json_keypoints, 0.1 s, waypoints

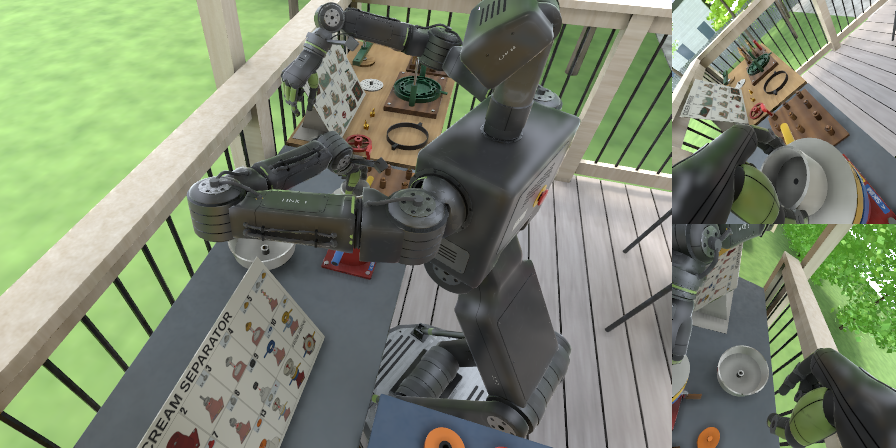R 536 -17 397, -1 3 -100, 10 99 3, 13, tips 15 27 124, 15 66 125, 6 44 74, -10 40 66, -21 39 59. L 337 7 247, -1 0 -100, -36 93 0, 69, tips 15 -5 124, 24 -89 125, 6 -89 125, -10 -43 56, -22 -42 50. Base. Camera -175 636 964, 47 -51 -72, -74 -67 -1
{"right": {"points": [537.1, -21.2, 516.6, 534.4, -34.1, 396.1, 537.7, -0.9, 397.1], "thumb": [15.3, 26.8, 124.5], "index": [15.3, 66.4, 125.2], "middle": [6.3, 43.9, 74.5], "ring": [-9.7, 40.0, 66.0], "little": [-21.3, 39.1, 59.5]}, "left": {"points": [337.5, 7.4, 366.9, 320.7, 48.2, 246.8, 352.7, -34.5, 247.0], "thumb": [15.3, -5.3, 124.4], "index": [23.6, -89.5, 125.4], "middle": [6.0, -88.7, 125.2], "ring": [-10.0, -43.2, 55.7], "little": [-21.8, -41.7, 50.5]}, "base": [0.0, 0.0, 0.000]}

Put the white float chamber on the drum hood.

{"right": {"points": [536.4, -21.6, 516.6, 534.5, -34.9, 396.2, 537.5, -1.4, 397.1], "thumb": [15.4, 26.7, 124.5], "index": [15.0, 67.1, 125.1], "middle": [6.2, 43.7, 74.7], "ring": [-9.8, 40.0, 66.3], "little": [-21.0, 38.7, 59.6]}, "left": {"points": [336.6, 6.6, 358.3, 322.9, 41.4, 238.2, 349.6, -29.0, 238.3], "thumb": [15.3, -22.9, 123.5], "index": [22.8, -81.7, 125.6], "middle": [6.1, -78.2, 124.2], "ring": [-10.1, -43.4, 55.6], "little": [-21.5, -41.7, 50.5]}, "base": [-0.2, -0.7, 0.000]}
